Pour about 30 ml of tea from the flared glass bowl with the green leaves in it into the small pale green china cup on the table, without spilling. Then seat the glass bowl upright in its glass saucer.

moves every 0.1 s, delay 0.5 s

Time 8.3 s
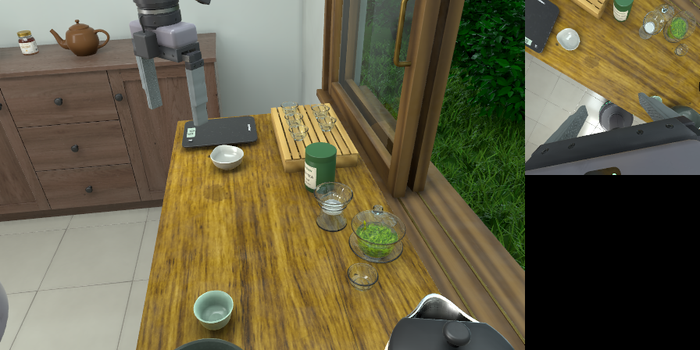C534 R461575411500600500578500437110e417453371

hold
R500502500
R500509500e500509500
R500517500e499517499
R500522500e500522500
R500526500e502523502
R500523500e501521501
R500520500e500520500
R500520500e500520500
R500519500e500520500
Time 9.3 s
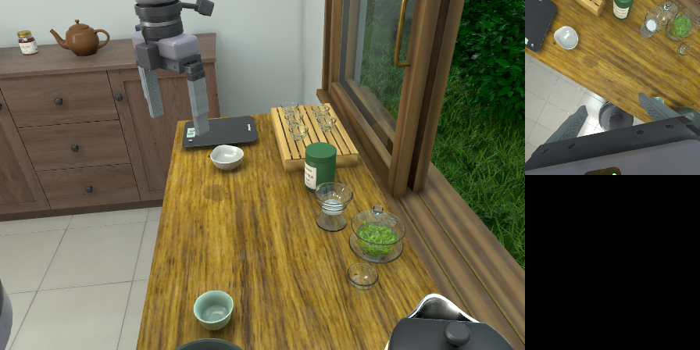C534 R461580411500600500578500437110e418457371

R500518500e499519499
R500513500e498516498
R500505500e498508498
R500501500
hold
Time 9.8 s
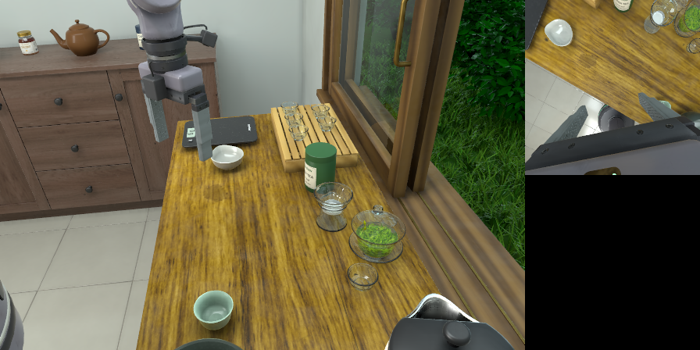C534 R461594411500600500578500437110e418471372

hold
hold
R505500499500499499500
R512500497499498498480
R522501494498496497500
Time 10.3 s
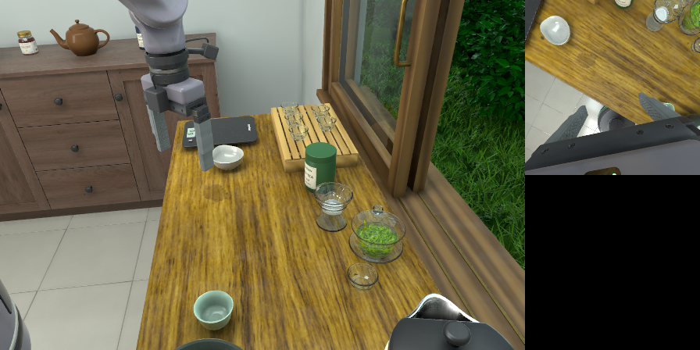C534 R461597411500600500578500437110e417475371

R532502492497493495460
R542503490497491493500
R549504488497491492460
R552505487496490491466
R553506487496490491464
R553508487496490491500
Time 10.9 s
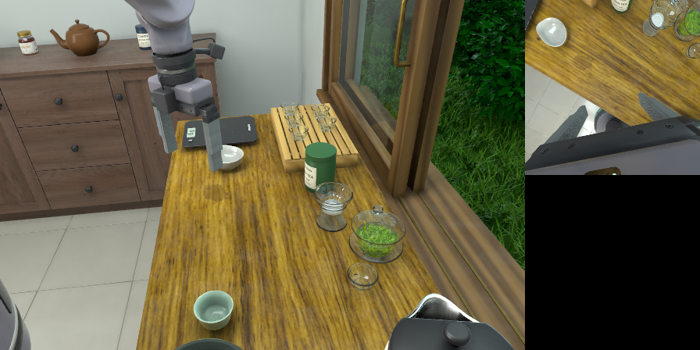C534 R468597409504600498581496441110e421478371

R553510487496490491500
R552513488496490490500
R551515489496490490500
R549519489496490491500
R546522490497490491500
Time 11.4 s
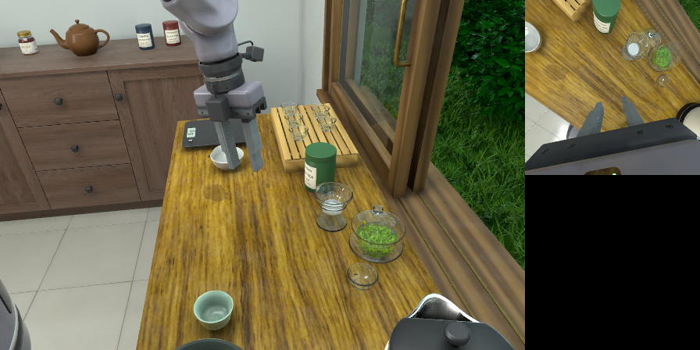C534 R493599404516599495588483456030e429486370

R538524492498492492500
R529524494498494493500
R519519497498496495500
R510512499499497496500
R504506499
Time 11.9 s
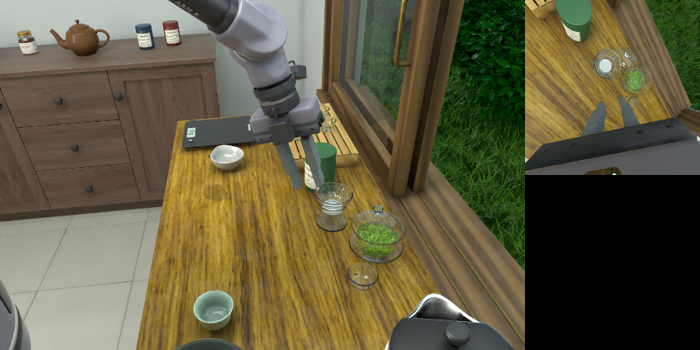C534 R521607399532595492591468475030e441502370

hold
hold
hold
R502503500
R504507500
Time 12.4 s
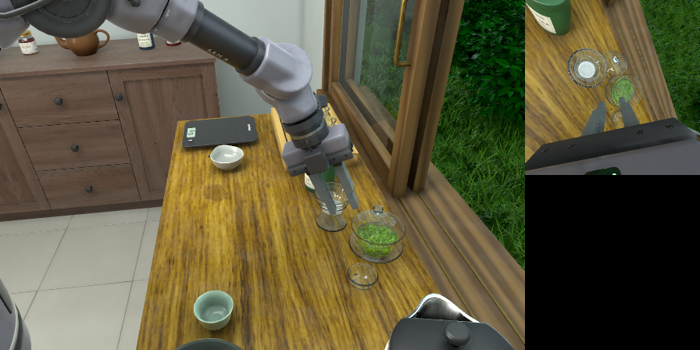C534 R535618396541591493590458486030e446516369

R506513499
R508517498
R509519498
R508519498
R506515499
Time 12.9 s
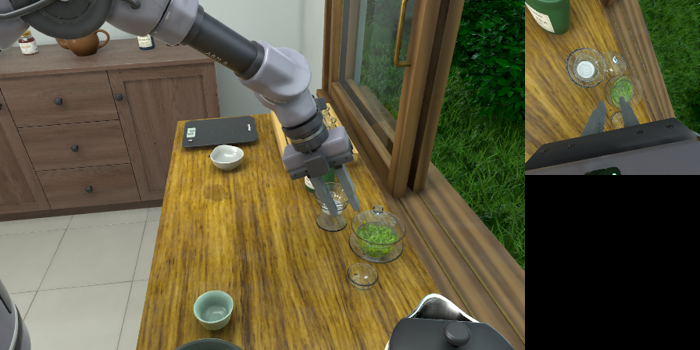C534 R536619396542591493589458486030e447518369

R504509499
R503504499
R501501500
hold
R500500500500500500470
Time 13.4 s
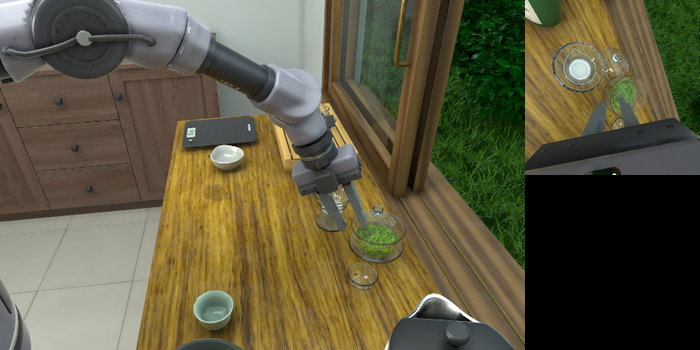C534 R540629395541591493590458486030e449530368

hold
hold
hold
hold
hold
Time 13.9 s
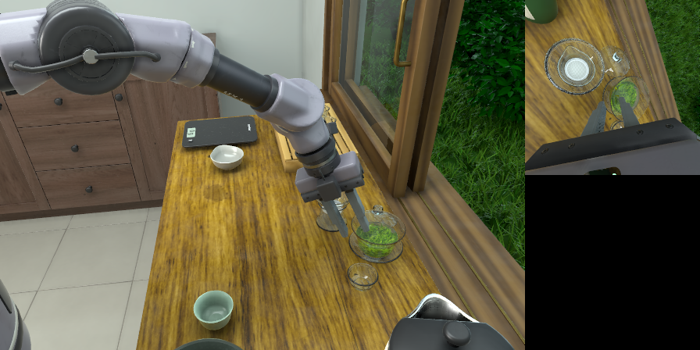C534 R541630395542591493590458486030e449532368

hold
hold
hold
hold
R500497500
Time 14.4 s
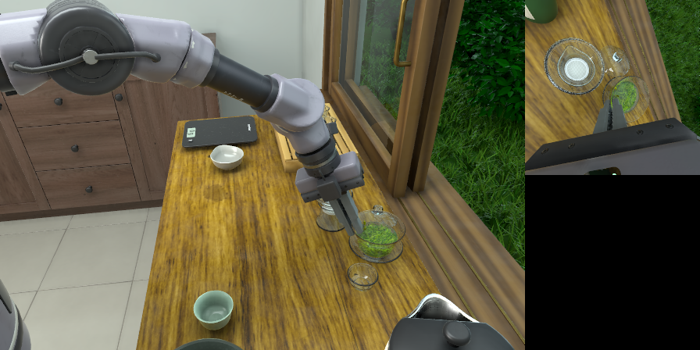C534 R541631395542591493590458486004e449532368

R500492500
R497485500500502500500
R493481500500505500500
R486480499500510500500
R479481498500514500500
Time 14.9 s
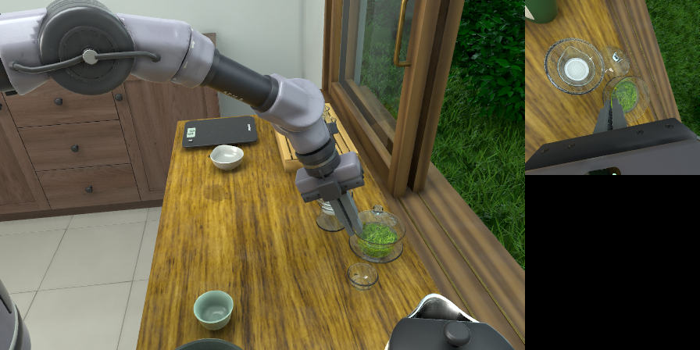C534 R541630395542591493590458486004e449531368

R475485498500516500500
R473489497499517500500
R472492496499517501500
R471494496500518501500
R471496496500518501500
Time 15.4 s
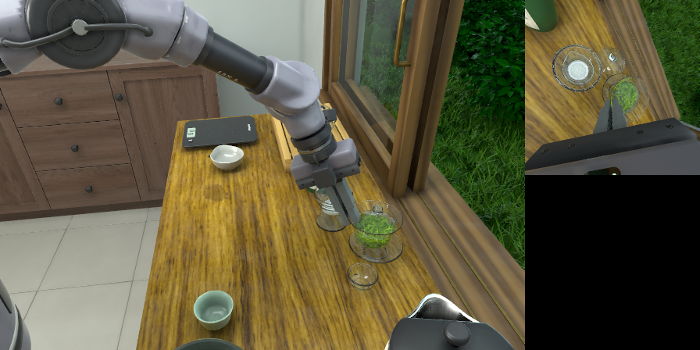C534 R537623395541591490588458478004e448522369

R471497496500518501500
R471497495500518501500
R471498494500518501500
R470499494500518501500
R470499494500517501500
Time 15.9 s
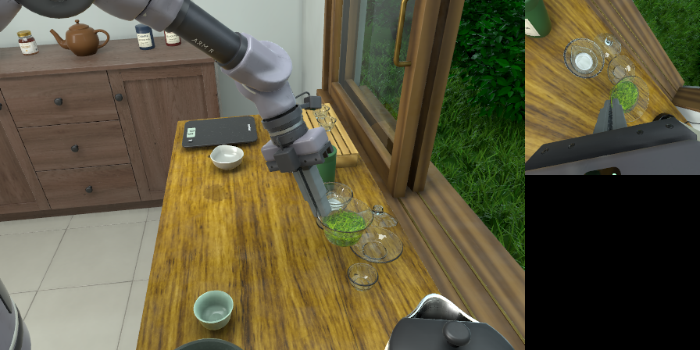C534 R521617392535591477575458449004e441509373

R470499493500517502500
R470500492501518502500
R469500492501518502500
R469500492501518503500
R468500491502518503500
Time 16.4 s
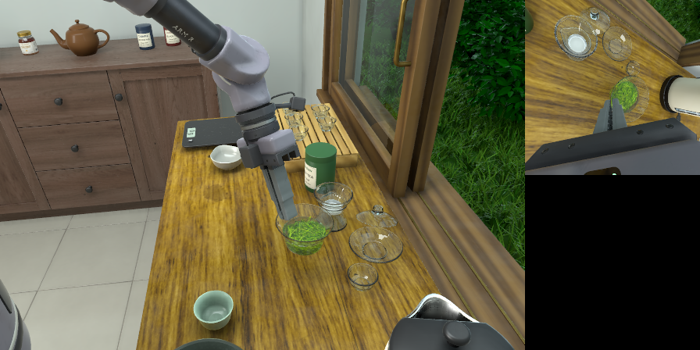C534 R505616389524591468554460426004e437503375

R468501490503517503500
R468500491504516504500
R470501491506514505500
R475501492506511505500
R481501494506507504500
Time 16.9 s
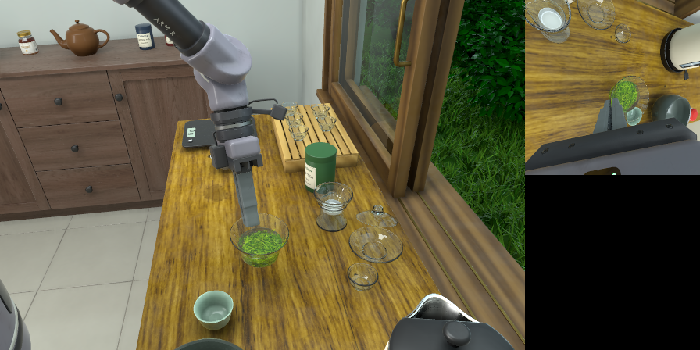C534 R489616384509593464528463411004e435497374

R488501497506504504500
R493500498504502503500
hold
hold
R500500501500500500500
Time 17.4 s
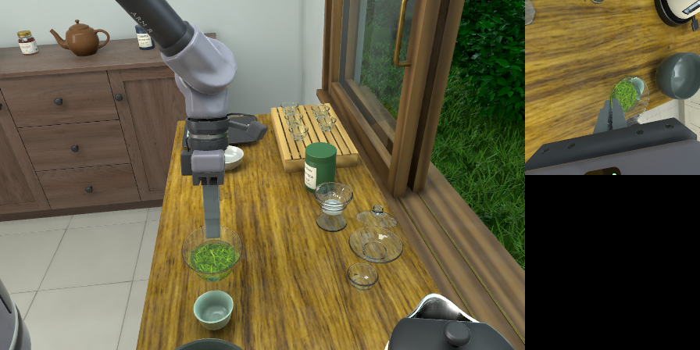C534 R474617378495596473507474404004e434490368

hold
R500499500
hold
hold
hold
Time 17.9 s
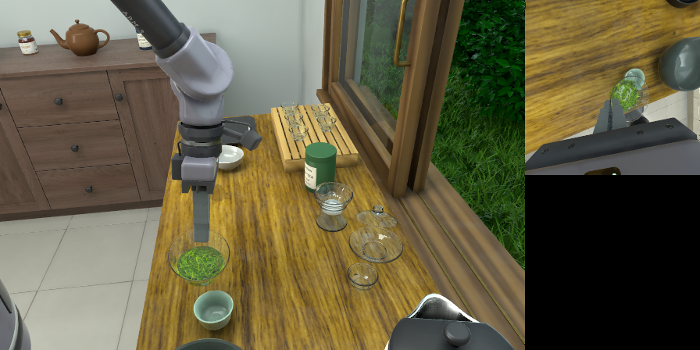C534 R471617378491597478505479402004e434489367

hold
R500501499505500502500
R500502499510500505500
R501501497514500507500
R502500497516500507500
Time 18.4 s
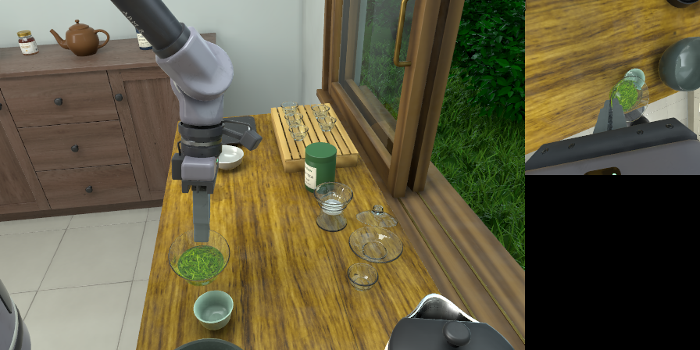C534 R471617378491597478505479402004e434489367

R502499496517500507500
R502497495517500508500
R502496495514500507500
R502497495510500505500
R502498497507500503500
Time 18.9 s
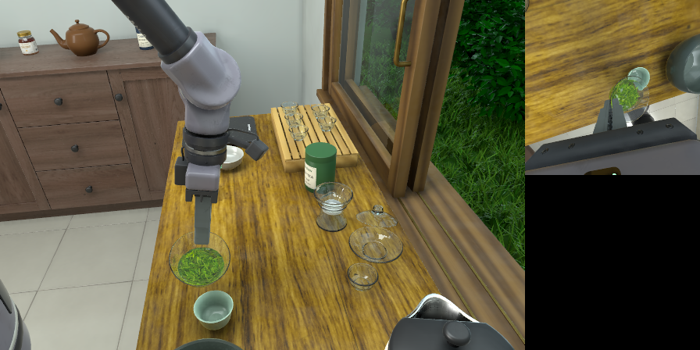C534 R471618377483598494506496400004e438489359

hold
R499501501495500497500
R498502503486500494500
R500499499482500493500
R503496492482500492500
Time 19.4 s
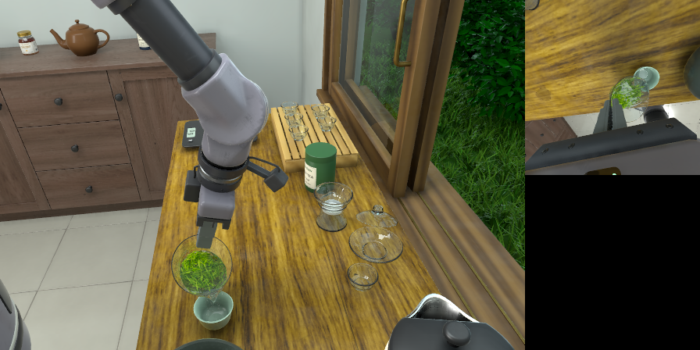C534 R472617375471594519506521402004e444492348

R506498486483500492500
R507500486483500492500
R506503489482500492500
R504504492483500493500
R503504495485500493500
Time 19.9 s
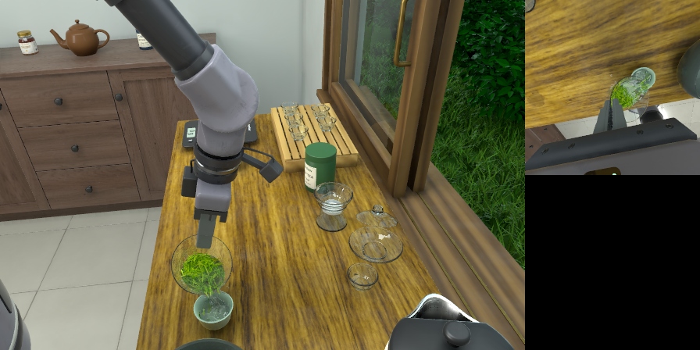C534 R473617374479598501506503400004e439488356

R502505497486500493500
R501504498489500495500
R500502499492500496500
hold
R500500500498500499500
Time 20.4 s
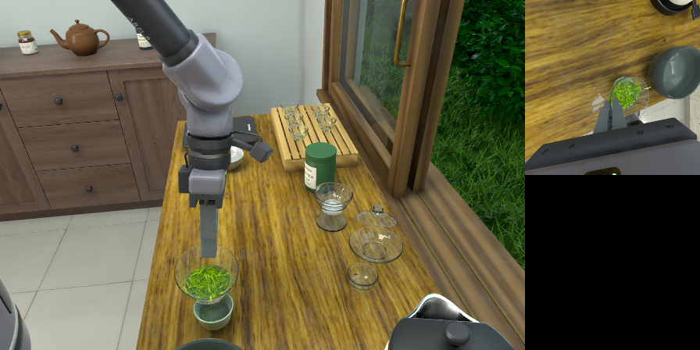C534 R476618368493596472504472404004e436491365

hold
hold
hold
hold
R503498502500499500500
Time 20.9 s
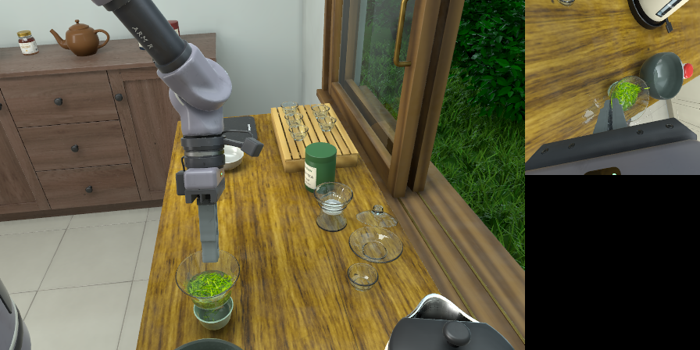C534 R476620367501591458501458409004e435494370

R507496504500498500500
R513495506500495500500
R519496509499492500500
R525496512499489500500
R529496515500485500500
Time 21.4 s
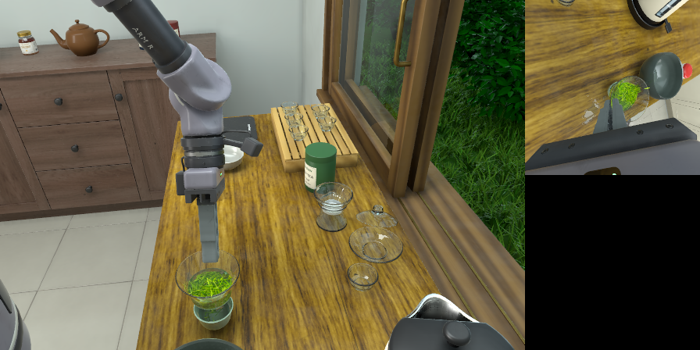C534 R476620368501591458501458409004e435494370

R530496515500483500500
R530497514500483499500
R529498513500483499500
R529498513500482499500
R528498512500482499500
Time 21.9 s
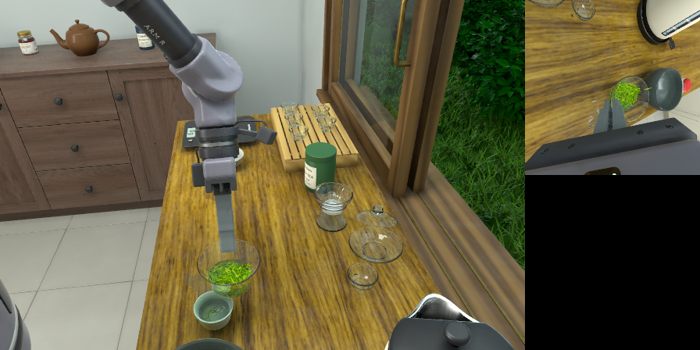C534 R485618372505590458513457410004e436497372

R528499511500482499500
R528499511501482499500
R527499511500482500500
R527499510500482500500
R527500509500482499500
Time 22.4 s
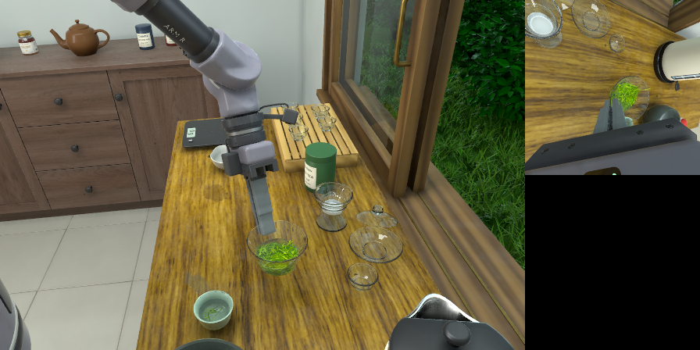C534 R501616381519590462541457419004e438502373

R527501509500482499500
R527501509501482499500
R527502508501482499500
R527502507500482499500
R527505506500483499500
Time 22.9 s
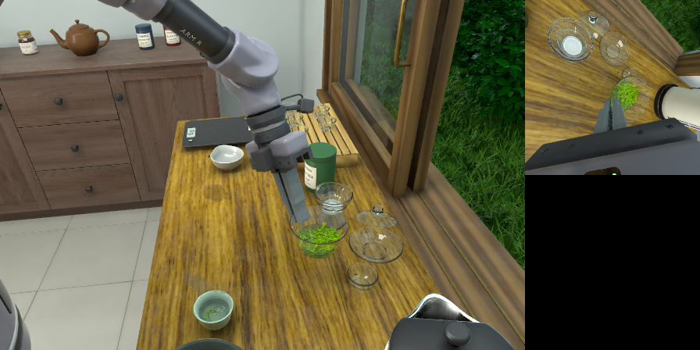C534 R515616387530591470566458438004e441507373

R526507506501483499500
R522508506501485499500
R517509504500488499500
R511510502500493499500
R506508501501497499500
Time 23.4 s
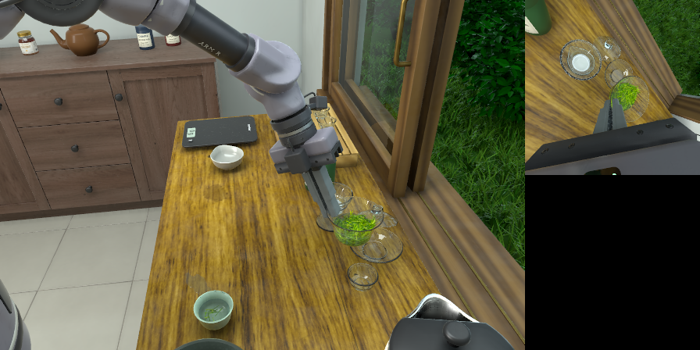C534 R530617392538591483583458464004e445514371

R502504500
hold
hold
hold
hold
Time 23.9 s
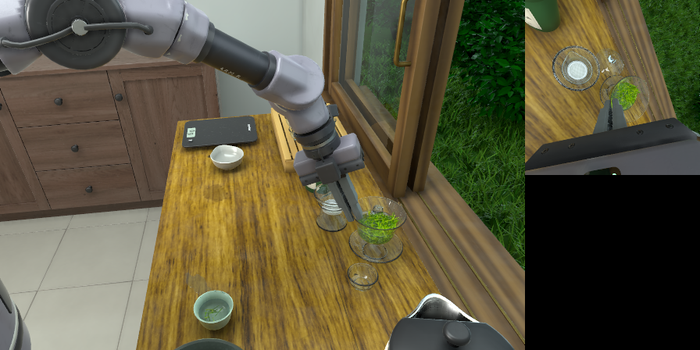C534 R540623395541591493590458485004e449526368

hold
hold
hold
R500502500
R500504500
